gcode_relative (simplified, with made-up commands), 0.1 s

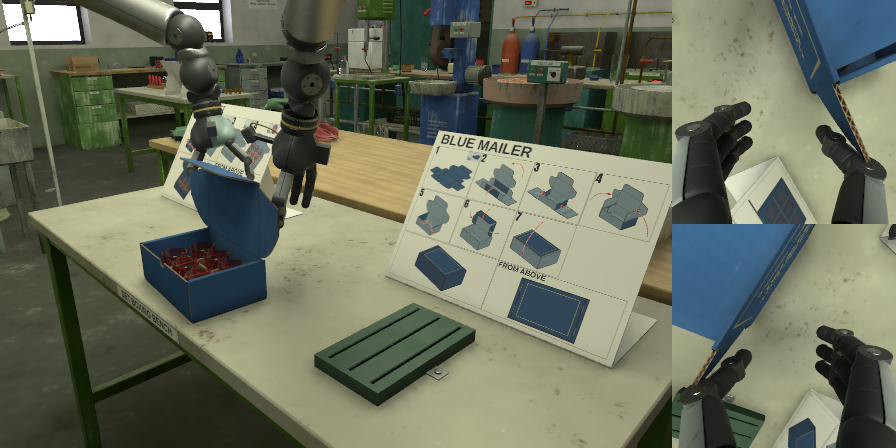R 529 -121 935, 0 26 -97, 82 55 15, 75, tips 0 -47 144, 23 45 147, 0 45 147, -23 45 147. L 548 105 924, 0 -27 -96, -82 55 -16, 75, tips 0 47 145, 23 -45 147, 0 -46 147, -23 -45 147. Base. Camera -26 -822 1220, 65 68 -33, 72 -69 -1

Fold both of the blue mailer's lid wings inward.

T1 G91 G1 X0.0 Y0.0 Z0.0 A0.0 B0.0 C0.0 S75.6
T2 G91 G1 X-3.7 Y-5.2 Z3.5 A0.0 B0.0 C0.0 S75.5
